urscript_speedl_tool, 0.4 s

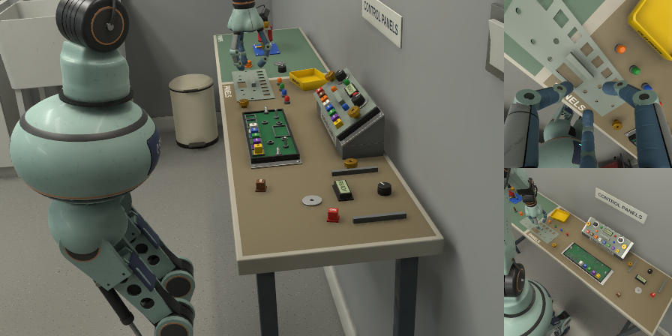R -42 469 1640, 1 100 -1, 39 -2 -92, 48, tips 0 -32 147, 27 16 147, -28 16 146. Base. Camera 542, -3 43 90, 100 7 0

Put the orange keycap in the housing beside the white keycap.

speedl(in_tool([0.108, -0.262, 0.003, 0.00, 0.01, -1.03]), a=5)
rq_move(169)
set_thumb([0.000, 0.000, 0.000])
set_index([0.000, 0.000, 0.000])
set_middle([0.000, 0.000, 0.000])
set_base([0.000, 0.000, 0.000])
